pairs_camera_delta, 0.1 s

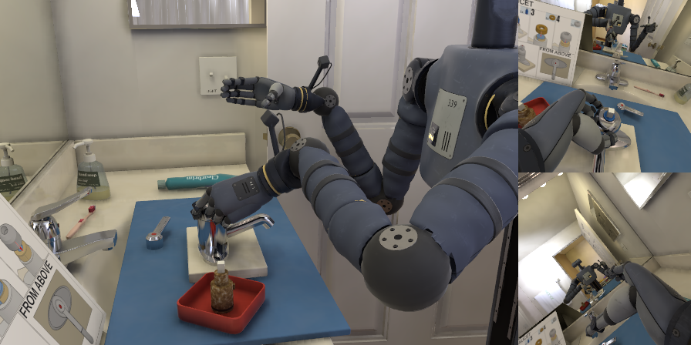R -31 -181 1095, -60 30 -74, -77 -46 44, 96, tips 15 -12 123, 21 106 124, 4 106 125, -13 107 122, -28 104 102. L -87 72 905, -40 45 79, 83 -19 53, 31, tips 17 -17 124, 14 -81 125, 6 -45 62, -10 -43 56, -22 -41 51. Base. Camera 453, -1 -95 -31

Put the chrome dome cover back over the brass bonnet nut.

R: position x=+0 y=+0 z=-1 | L: position x=-2 y=-3 z=-3 rotation rx=+0.1 ry=-0.2 rz=+0.1 grip=-14 thumb thumb_x=+1 thumb_y=-13 thumb_z=-3 index index_x=+2 index_y=+14 index_z=-3 middle middle_x=+0 middle_y=+0 middle_z=+0 ring ring_x=+0 ring_y=+0 ring_z=+0 little little_x=+0 little_y=+0 little_z=+0 | base forward=+0 left=+0 turn_left=+0.0
